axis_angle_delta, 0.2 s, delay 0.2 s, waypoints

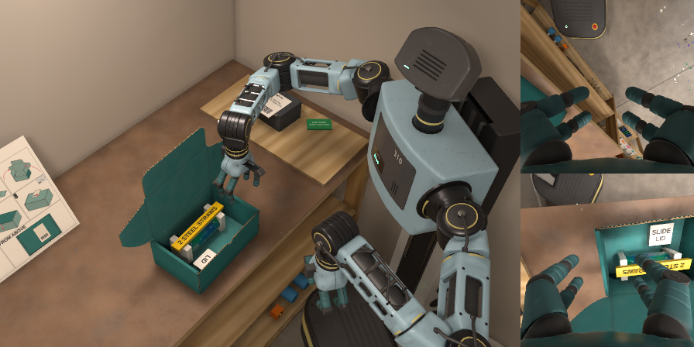R 443 -172 174, -2 5 -100, 85 53 1, 75, tips 19 -46 131, 19 45 131, -19 45 131, -19 -45 131. L 348 229 255, 0 0 -100, 0 100 0, 41, tips 19 29 113, 19 -29 113, -19 -28 113, -19 28 112. Base. Camera 648 778 1311, -18 -65 -74, -97 25 2

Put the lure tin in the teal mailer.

right position: -8.5 -9.2 0.0; rotation: -0.34 0.23 -0.91 3.8; gripper: 7.7; thumb: 0.0 -0.1 0.1; index: 0.0 0.1 0.0; middle: 0.0 0.1 0.0; ring: 0.0 -0.1 0.0
left position: 0.0 0.0 0.0; rotation: -0.76 -0.31 -0.57 0.3; thumb: 0.0 0.0 0.0; index: 0.0 0.0 0.0; middle: 0.0 0.0 0.0; ring: 0.0 0.0 0.0
base: 0.0 -0.1 0.1
